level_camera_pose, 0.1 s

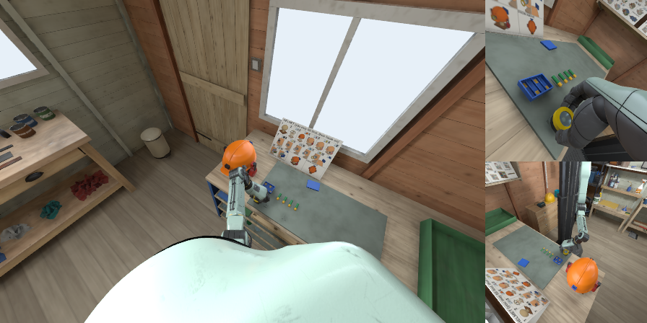R 95 923 445, 0 100 1, 96 0 -28, 47, tips 16 22 149, 32 88 150, 9 89 150, -14 51 67. Base. Head -36 52. Camera 980, 0 78 62, 100 0 0
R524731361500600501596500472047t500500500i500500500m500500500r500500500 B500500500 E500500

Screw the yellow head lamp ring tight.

R524731361500600500591500459032t507512498i499495500m500493498 E501500
